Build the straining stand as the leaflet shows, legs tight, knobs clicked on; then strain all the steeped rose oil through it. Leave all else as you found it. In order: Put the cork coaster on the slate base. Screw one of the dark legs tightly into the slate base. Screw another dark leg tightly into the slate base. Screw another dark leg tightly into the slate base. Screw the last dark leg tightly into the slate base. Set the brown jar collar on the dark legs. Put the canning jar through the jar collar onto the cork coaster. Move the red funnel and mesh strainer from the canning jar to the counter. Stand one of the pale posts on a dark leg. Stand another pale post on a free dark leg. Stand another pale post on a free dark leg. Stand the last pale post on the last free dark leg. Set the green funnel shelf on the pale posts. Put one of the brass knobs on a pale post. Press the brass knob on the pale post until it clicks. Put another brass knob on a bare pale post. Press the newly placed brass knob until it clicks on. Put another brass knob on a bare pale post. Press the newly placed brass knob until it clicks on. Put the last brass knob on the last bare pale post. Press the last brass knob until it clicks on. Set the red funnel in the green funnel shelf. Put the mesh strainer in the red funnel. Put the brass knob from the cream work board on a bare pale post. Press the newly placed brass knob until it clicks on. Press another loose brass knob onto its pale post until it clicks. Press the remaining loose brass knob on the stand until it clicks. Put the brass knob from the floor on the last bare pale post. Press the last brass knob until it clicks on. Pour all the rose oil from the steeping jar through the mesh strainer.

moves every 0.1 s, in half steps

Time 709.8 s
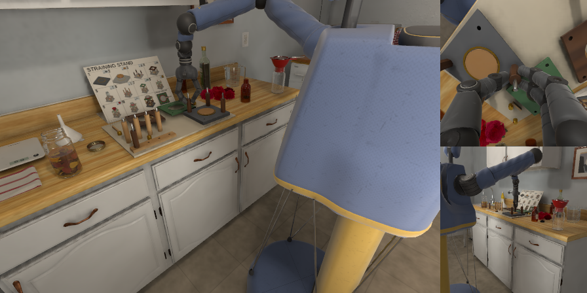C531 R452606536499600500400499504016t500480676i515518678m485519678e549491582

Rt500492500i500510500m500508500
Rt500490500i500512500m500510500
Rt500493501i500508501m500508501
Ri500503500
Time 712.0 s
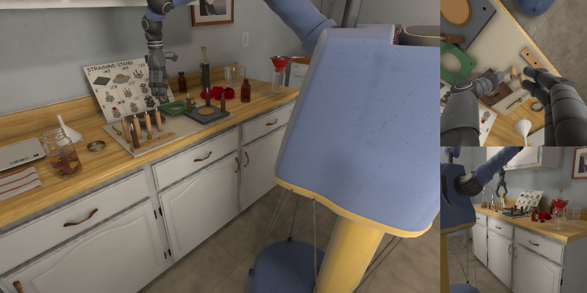C531 R429582488500600498499498400036t500470676i515528678m485528678e528464543

R441504388499408502500e436490399
R440510390499408502500e437494395
R439516394499408502500e438500393
R442522404499414502500e442506394
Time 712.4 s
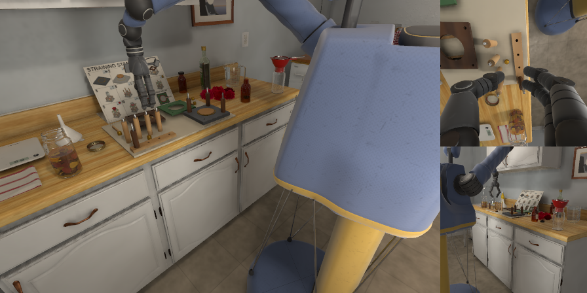C531 R417585466502600498561497420036t500470676i515528678m485528678e514462520

R447524415499420502500
R456526429499432502500
R463524442499444502500
R472518461500460503500
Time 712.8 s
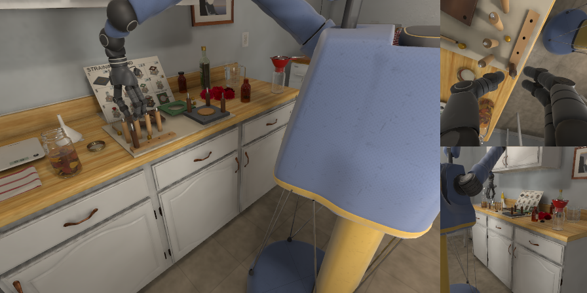C531 R408590452504600498590496456036t500470676i515528678m485528678e506464501

R482512474500472503500
R492506487
R498500496499496502500
hold
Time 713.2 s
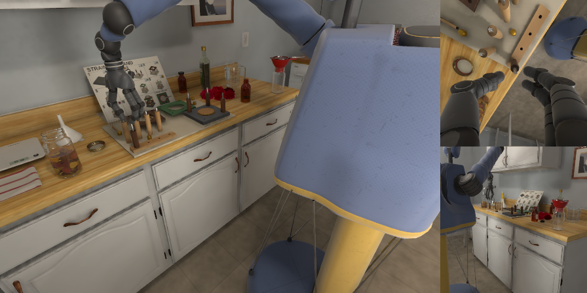C531 R406592450503600498593497464036t500470676i515528678m485528678e504465496

hold
hold
hold
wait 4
R504522498t500504500i500496500m500496500
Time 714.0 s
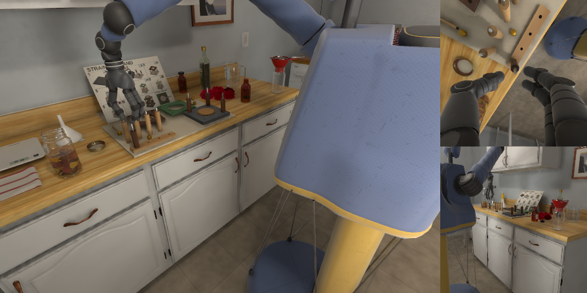C531 R406592450503600498593497464036t500470676i515528678m485528678e504465497

R506548499t500505500i500495500m500495500
R506562499
R503558500t500505500i500495500m500495500e470548523
R504546498t500505500i500495500m500495500e473546522
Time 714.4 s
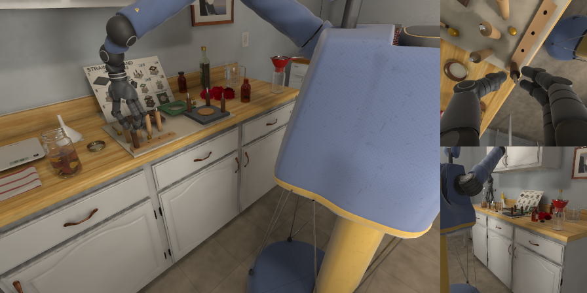C531 R406603450503600498593497464026t500475676i515524678m485523678e499472500

R504534498i500495500
Rt500505500i500495500m500495500
R502502497t500505500i500495500m500495500
Rt500499500i500495500m500495500
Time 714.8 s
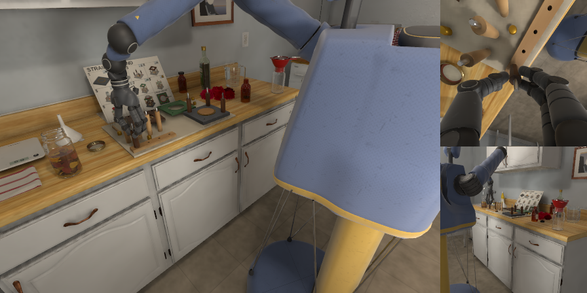C531 R407607450503600498593497464016t500480677i515518678m485519678e498475502

Rt500503499i500498499m500497499
Rt500511496i500493497m500493497
Rt500519492i500489495m500489495
R501494498t500520491i500488495m500486494
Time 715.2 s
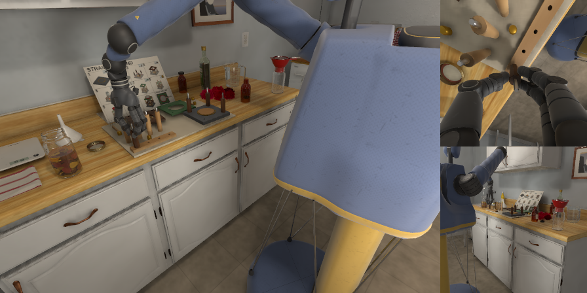C531 R406608450503600498593497464013t500481676i515516677m485518678e497475502

R501480498t500519492i500487495m500485494
R503462500500498500500
R511450506500482500500
R524446515500462500500
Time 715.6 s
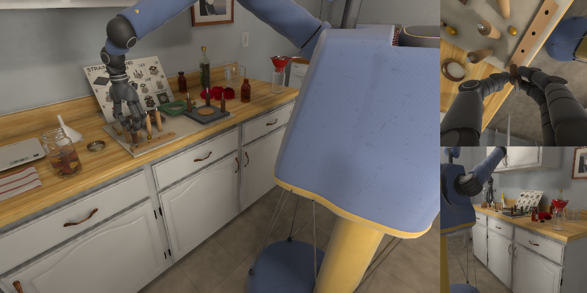C531 R407602450503600498595497469012t500482676i515516677m485518678e500471501

R543452533502440501500
R561462549502426501500
R575474564500416500500e564432515
R580482570501412498500
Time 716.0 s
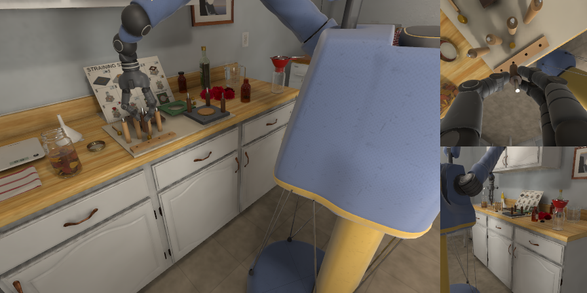C531 R418594460502600500598498518012t500482676i515516677m485518678e512458503

R584490571501412498500
R587496571500412500500
R587498573500412500500
R588500576501410498500e569452512
